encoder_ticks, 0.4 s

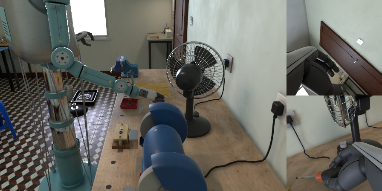R joints -12 8 23 71 -13 1 95, 382 -466 76, 81 21 -55, 26 -97 0, 22, tips 15 28 124, 21 65 125, 4 67 125. L joints 32 57 -98 118 -55 -94 114, 380 298 253, 71 25 -65, -64 -13 -75, 31, tips 15 -24 124, 21 -70 126, 4 -70 125. Torso joints 596. Base. Camera -322 -1303 577, 54 74 -41, 80 -59 -2
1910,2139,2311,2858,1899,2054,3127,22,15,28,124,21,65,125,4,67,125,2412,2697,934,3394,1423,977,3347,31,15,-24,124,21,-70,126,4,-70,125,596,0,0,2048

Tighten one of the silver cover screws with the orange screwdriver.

1860,2312,2138,2951,1994,1961,3181,7,17,47,118,20,53,121,4,60,123,2412,2698,934,3394,1423,977,3347,31,15,-24,124,21,-70,126,4,-70,125,596,0,0,2048
